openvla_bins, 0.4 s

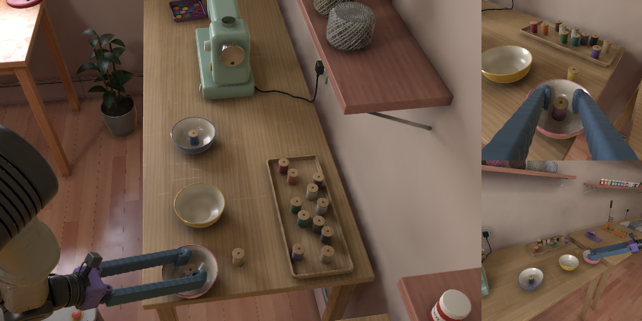R -132 274 1167, 66 4 75, 57 62 -54, 47. Camera 1129, 1 -66 -75

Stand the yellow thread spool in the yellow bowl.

128 124 123 128 128 128 62
